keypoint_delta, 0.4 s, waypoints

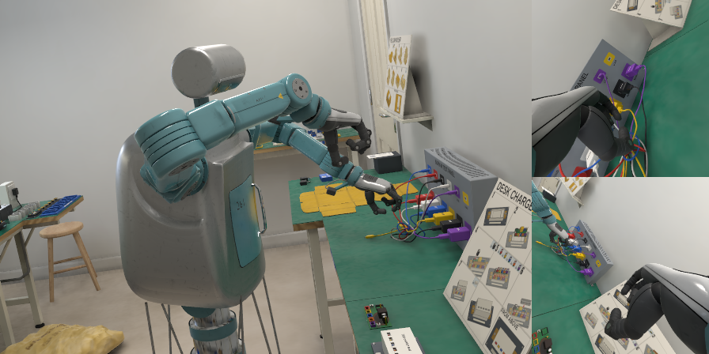R 152 252 1287, 22 97 13, 82 -26 50, 18, tips 17 24 106, 17 70 108, 7 43 74. L 293 520 1780, 33 94 7, -82 25 52, 7, tips 18 -31 106, 18 -63 108, 6 -43 74. Base. Camera 1424, -3 20 98, 99 15 0

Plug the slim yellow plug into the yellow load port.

R500500500504499502496501498t500500500i500500500m500500500 L490505530480505480479508505t500500500i499500500m500500500 B500500500
